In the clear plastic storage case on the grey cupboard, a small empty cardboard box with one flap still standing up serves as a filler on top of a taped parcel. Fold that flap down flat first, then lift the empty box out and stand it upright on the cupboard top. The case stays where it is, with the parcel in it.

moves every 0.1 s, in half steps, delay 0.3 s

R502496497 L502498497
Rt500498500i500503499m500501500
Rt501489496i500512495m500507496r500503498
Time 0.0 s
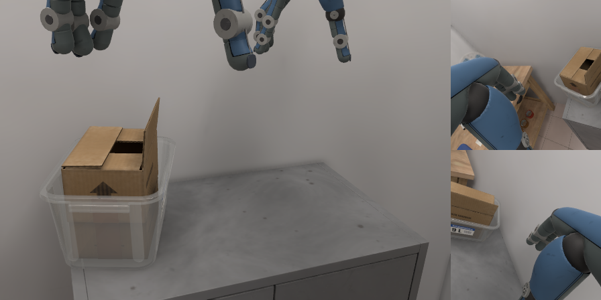C523 R545547509500600500409500542153t526483696i537667699m507668700r478668694e601422412 L486522380500600500591500458154t526517696i537333698m507332700r478331694e530426258

Rt500478488i500520487m500515489r500513492
R501496496t501471480i500527479m500532479r500519487 L501496496
Rt501477482i500523480m500522483r500533477
Rt499488488i500512488m500509489r500522482
Rt495496494i500506493m500505492r500510489
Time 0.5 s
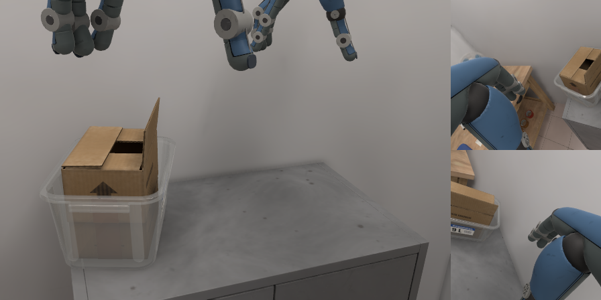C523 R545547509500600500409500542153t527461685i537686687m507685688r478680686e601422412 L486522381500600500591500458154t526517696i537333698m507332700r478331694e530426258

Rt497498497r500501496
Rt501501499i500499500m500503499r500498501
R488502486499496502500t503506507i500488511m500490511r500490510
R466512469495488504500t502512511i500488512m500488512r500488512
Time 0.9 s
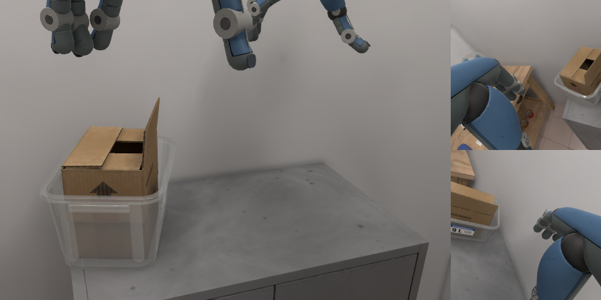C523 R545547509500600500409500542153t525449673i537699674m507698675r478701669e601422412 L486522380500600500591500458154t526517696i537333698m507332700r478331694e530426258

R440524450492478504500t500512510i500488511m500487511r500488511
R422532438488472506500t500511507i500487510m500487510r500487510
R412534431488470506500t500509505i500487509m500488509r500487509
R408536429487470508500i500489508m500489508r500489508
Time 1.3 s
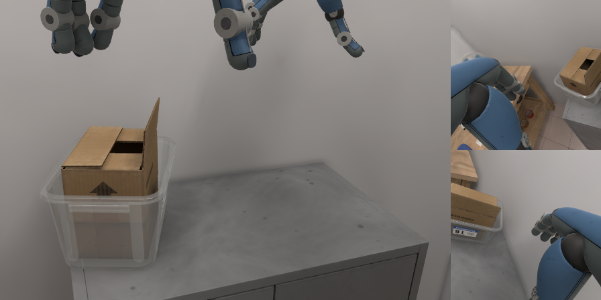C523 R541549505499600497407500537153t526459682i537688685m507688686r478689680e600423413 L486522380500600500591500458154t526517696i537333698m507332700r478331694e530426258

R408536426486470510500t500503501i500495503m500495503r500495503
R407536427486470510500t500503502i500497502m500497502r500497502e469546551
R407536427486468510500t500506504i500498501m500499500
R408536429486468510500t500504501i500495502m500497501
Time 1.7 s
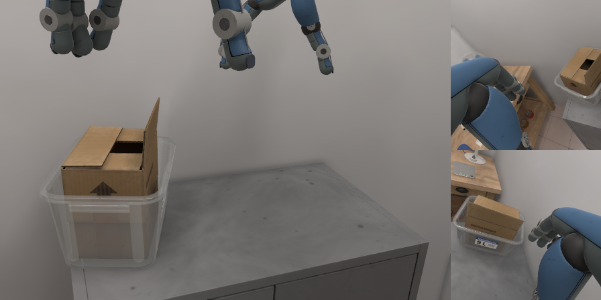C523 R528554495498600491403500523153t527469688i537676694m507676695r478676690e597426416 L486522381500600500591500458154t526517696i537333698m507332700r478331694e530426258

R413534432488472511500t500502501i500499500m500499500
R426530441489476509500t500503501i500499500m500499500
R448520456491484509500t500510504i500496501m500498500
R472508473t500501501i500501500m500501500
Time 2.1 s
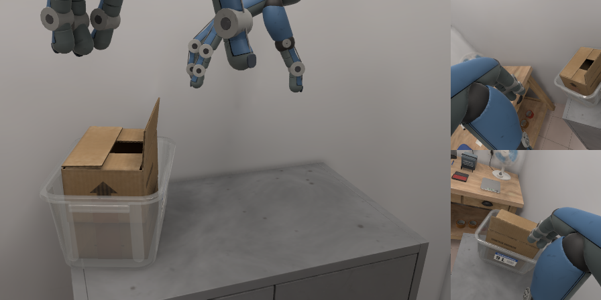C523 R511562482497598481400498503153t527474690i537671696m507673696r478674691e590435424 L486522381500600500591500458154t526517696i537333698m507332700r478331694e531426258

Rt500503501i500498501m500499501
Rt500495499i500504499m500502500
Rt500498500
R501496498
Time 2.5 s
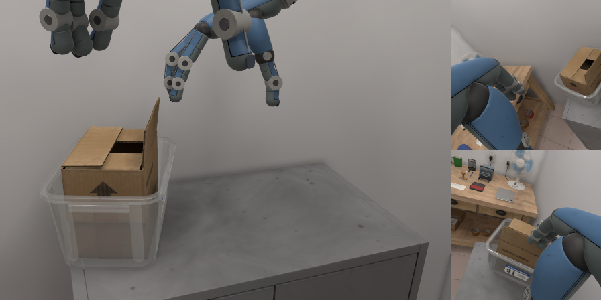C523 R504565477496597477400495495153t526479693i537671696m507673696r478674691e588439426 L486522381500600500591500458154t526517696i537333698m507332700r478331694e531426258

R497502498
R490524498
R481550496
R470568498
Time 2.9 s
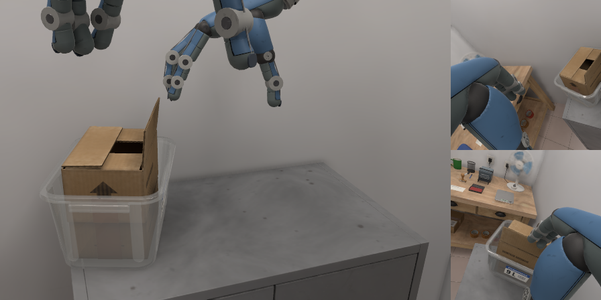C523 R504565477495597477400494496153t526477693i537673695m507674696r478674691e588438427 L486522380500600500591500458154t526517696i537333698m507332700r478331694e531426258

R458570497
R445548498
R436524494
R429506494
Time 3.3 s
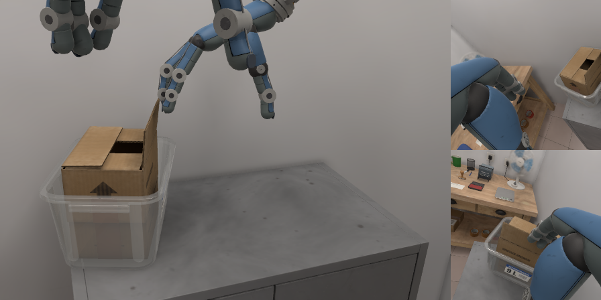C523 R500573477495597477400494496153t526477693i537673695m507674696r478674691e585443429 L486522380500600500591500458154t526517696i537333698m507332700r478331694e531426258

R429502494
R431512493
R437524495e468564514
R450534494
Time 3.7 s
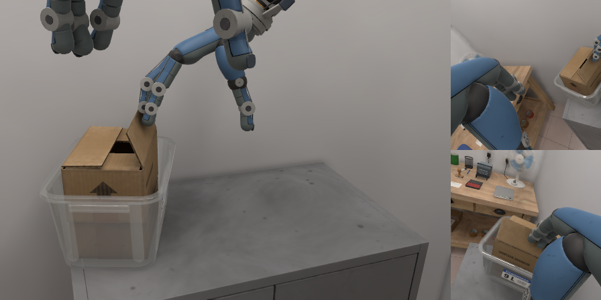C523 R490578477496597476400495495153t526477693i537673695m507674696r478674691e579451430 L486522381500600500591500458154t526517696i537333698m507332700r478331694e531426258

R463532496
R480520498
hold
hold
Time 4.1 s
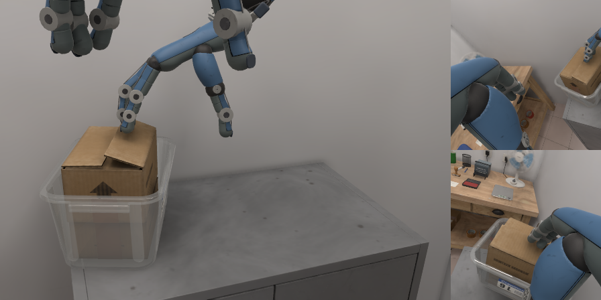C523 R480582476497597477400495495153t526477693i537673695m507674696r478674691e575459431 L486522380500600500591500458154t526517696i537333698m507332700r478331694e531426258

L503496495
hold
R502496497502500501500
hold
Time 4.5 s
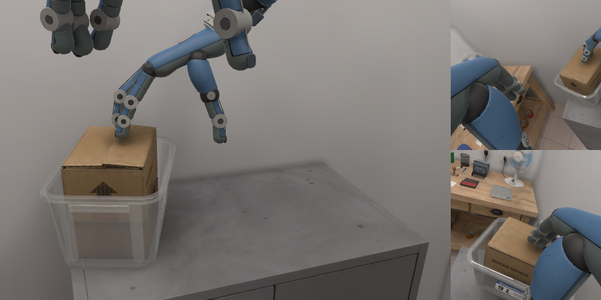C523 R478585476495597477400494496153t526477693i537673695m507674696r478674691e573462432 L486522380500600500591500458154t526517696i537333698m507332700r478331694e531426258

R502498497
R502500497
R502504497
R502508497
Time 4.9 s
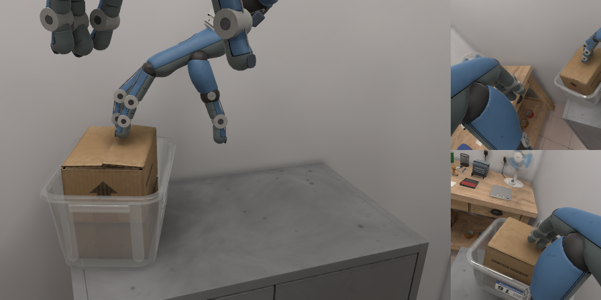C523 R478585476495597477400494496153t526477693i537673695m507674696r478674691e574462432 L486522380500600500591500458154t526517696i537333698m507332700r478331694e531426258

R502508497
R502508497
R502508497
R502508497
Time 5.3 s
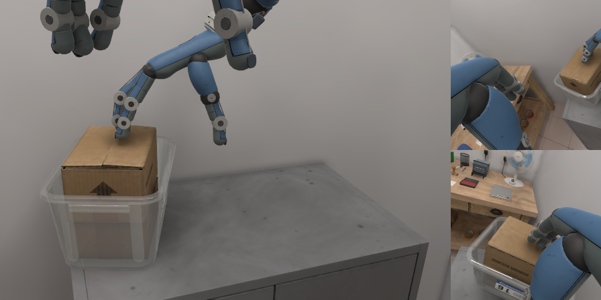C523 R478586476495597478400494496153t526477693i537673695m507674696r478674691e573462432 L486522380500600500591500458154t526517696i537333698m507332700r478331694e531426258

R502512497
R502494497
hold
hold
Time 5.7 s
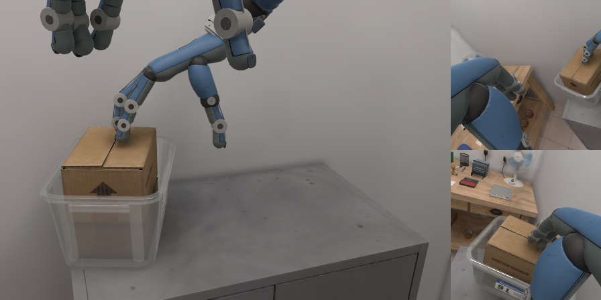C523 R478587476494597478400493496153t526477693i537673695m507674696r478674691e573463432 L486522380500600500591500458154t526517696i537333698m507332700r478331694e531426258

hold
R503496495
hold
R495484497
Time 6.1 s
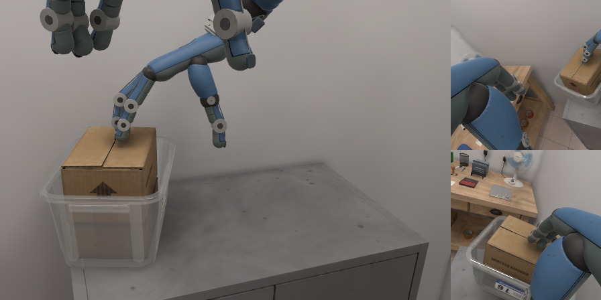C523 R477587476494597478400493496153t526477693i537673695m507674696r478674691e573463432 L486522380500600500591500458154t526517696i537333698m507332700r478331694e531426258

R478464497
R449452496
R417454496
R394472494
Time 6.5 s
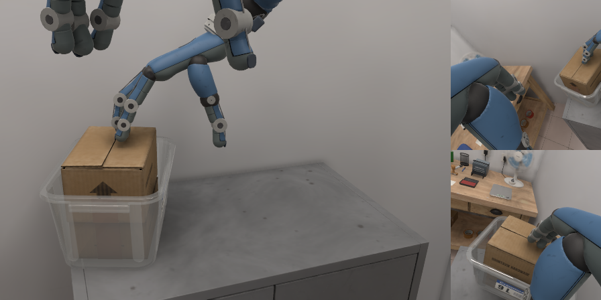C523 R477586476495597477400493496153t526477693i537673695m507674696r478674691e573463432 L486522380500600500591500458154t526517696i537333698m507332700r478331694e531426258

R380488494500500500500
R384498495
R400500493
R431500491
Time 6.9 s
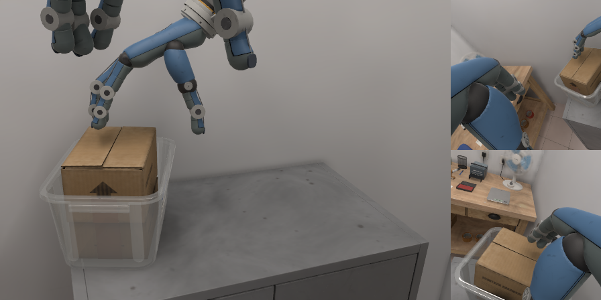C523 R464580476496597477400495495153t526477693i537673695m507674696r478674691e570468430 L486522380500600500591500458154t526517696i537333698m507332700r478331694e531426258

R463498494
hold
R502494497501502506500
hold
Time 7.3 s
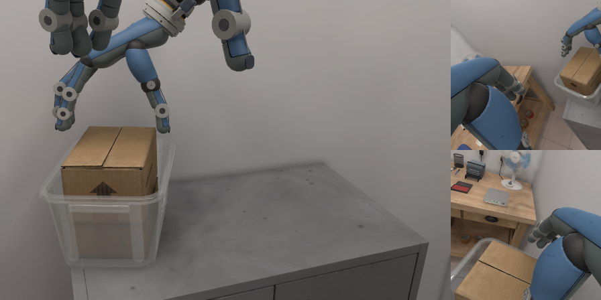C523 R448581476498597477400497495153t526477693i537673695m507674696r478674691e565487434 L486522381500600500591500458154t526517696i537333698m507332700r478331694e531426258

hold
R504512498
R504526498
R506540499
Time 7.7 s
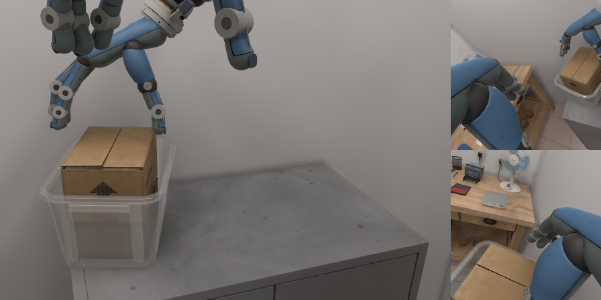C523 R447580475496597477400495495153t526477693i537673695m507674696r478674691e565488434 L486522380500600500591500458154t526517696i537333698m507332700r478331694e531426258

R507544500500498503500
R508542499
R508536499t500503502i500495503m500495502r500496502
R507524497t500504503i500494503m500495503r500495503
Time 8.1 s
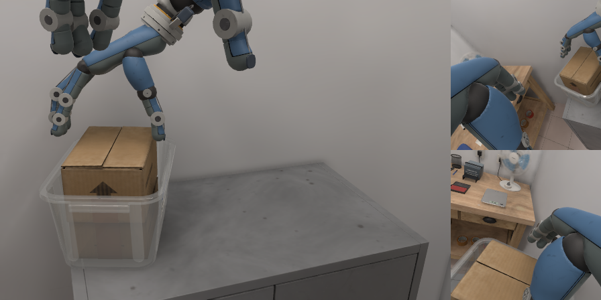C523 R447585475496597477400495495153t526477693i537673695m507674696r478674691e565490434 L486522380500600500591500458154t526517696i537333698m507332700r478331694e531426258

R505516496t500504503i500492504m500495503r500495503
R505508496t500506502i500493502m500495501r500495501
R505504496t500503501i500495501m500494501r500494500
R505504496t500501500i500493500
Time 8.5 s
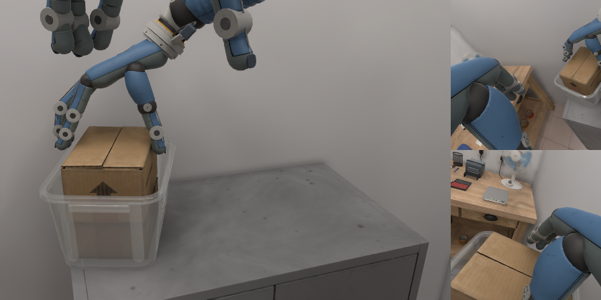C523 R447592476495597477400494494153t526479695i537667698m507670699r478670693e564494436 L486522380500600500591500458154t526517696i537333698m507332700r478331694e531426258

Rt500499500m500494500r500495500
R505502496i500495500r500494500
Ri500501500m500496500
R508500496m500495500r500494500
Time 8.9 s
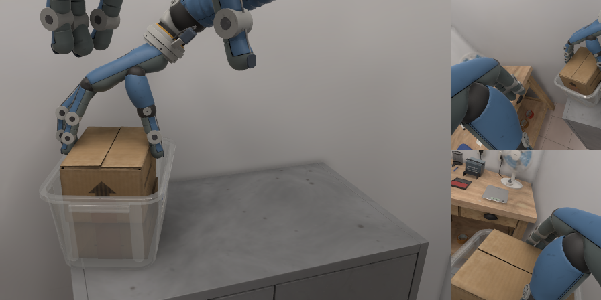C523 R447593476495597477400494494153t527482696i537659700m507664700r478664693e564495436 L486522380500600500591500458154t526517696i537333698m507332700r478331694e531426258

R506500495m500495500r500494500
Rm500495500r500494500
Rt500505502i500497501m500500501r500499500
R506498495t500510503i500495501m500500501r500498500
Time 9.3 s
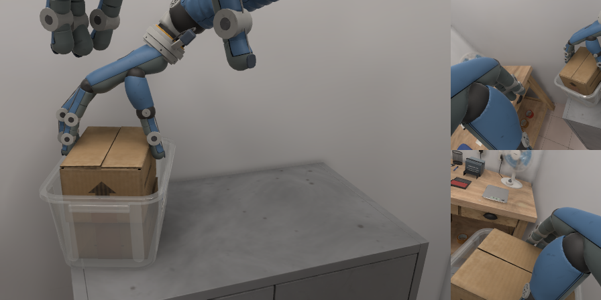C523 R447594476495597477400494495152t527480695i537660699m507657699r478656693e564496436 L486522380500600500591500458154t526517696i537333698m507332700r478331694e531426258

Rt500514504i500493501m500499500
Rm500497500r500497501
R505500496m500496500
Ri500493502
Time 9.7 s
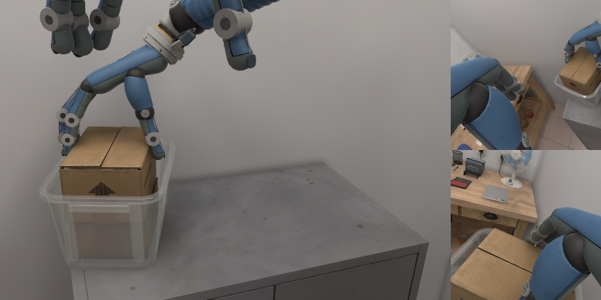C523 R447594476495597477400494494150t527481696i537658700m507657700r478655693e564496436 L486522380500600500591500458154t526517696i537333698m507332700r478331694e531426258

hold
Rm500497500r500498500
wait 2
R506486495
R506470495
R505440496
R505410496
R505386496
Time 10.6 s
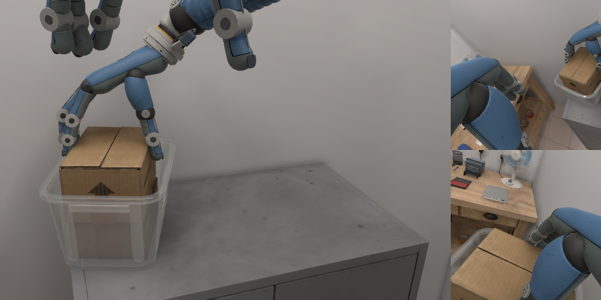C523 R447594476495597477400494494148t527483696i537658700m507657700r478655693e564496436 L486522380500600500591500458154t526517696i537333698m507332700r478331694e531426258

R512378496e510468510
R527380500
R551390507t498510503r500497501
R587418515
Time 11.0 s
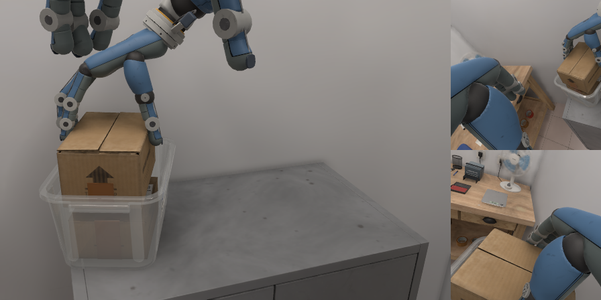C523 R447581476494597477400493495148t527483696i537658700m507657700r478655693e565486433 L486522380500600500591500458154t526517696i537333698m507332700r478331694e531426258

R619450518
R640476520r500498500
R650490522e544428511
R649494524e545440519
